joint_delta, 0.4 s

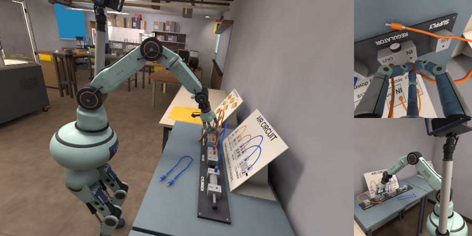R joints -5 37 90 21 22 -50, 645 95 101, 42 18 -89, 70 56 44, 8, tips 0 -9 144, 12 4 146, -12 5 145. Torso joints 291. Base. Camera 351 -835 572, 7 91 -41, 99 -3 10

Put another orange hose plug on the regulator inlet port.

R554521522963532032492t500501499i488498495m511497495
